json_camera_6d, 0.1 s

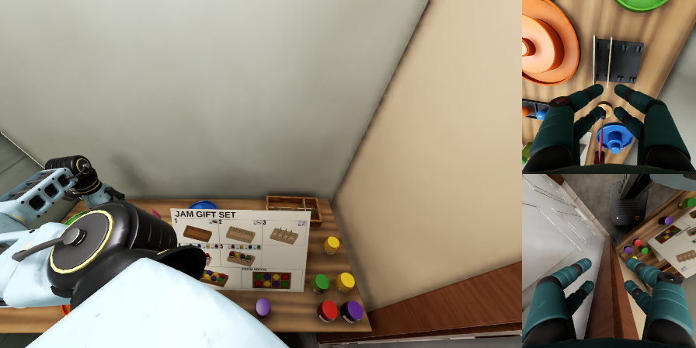R 310 197 101, 0 71 71, -77 -46 45, 45, tips 19 -31 131, 19 30 131, -19 30 131, -19 -30 131. L -531 141 642, 1 71 70, -20 -69 70, 14, tips 19 15 131, 19 -15 131, -19 -15 131, -19 15 131. Base. Head 40 45. Camera 708, 0 -71 -71
{"right": {"position": [0.310, 0.197, 0.101], "rotation": [-0.642, 0.541, -0.543, -0.766, -0.456, 0.453], "gripper": 0.045, "thumb": [0.019, -0.031, 0.131], "index": [0.019, 0.030, 0.131], "middle": [-0.019, 0.030, 0.131], "ring": [-0.019, -0.030, 0.131]}, "left": {"position": [-0.531, 0.141, 0.642], "rotation": [-0.979, 0.153, -0.136, -0.204, -0.687, 0.698], "gripper": 0.014, "thumb": [0.019, 0.015, 0.131], "index": [0.019, -0.015, 0.131], "middle": [-0.019, -0.015, 0.131], "ring": [-0.019, 0.015, 0.131]}, "base": [0.000, 0.000, 0.000], "head": [0.698, 0.785]}

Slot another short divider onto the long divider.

{"right": {"position": [0.310, 0.197, 0.101], "rotation": [-0.642, 0.541, -0.543, -0.766, -0.455, 0.454], "gripper": 0.045, "thumb": [0.019, -0.031, 0.131], "index": [0.019, 0.031, 0.131], "middle": [-0.019, 0.031, 0.131], "ring": [-0.019, -0.031, 0.131]}, "left": {"position": [-0.560, 0.177, 0.670], "rotation": [-0.990, 0.100, -0.104, -0.144, -0.702, 0.698], "gripper": 0.014, "thumb": [0.019, 0.015, 0.131], "index": [0.019, -0.015, 0.131], "middle": [-0.019, -0.015, 0.131], "ring": [-0.019, 0.015, 0.131]}, "base": [0.000, 0.000, 0.000], "head": [0.697, 0.785]}
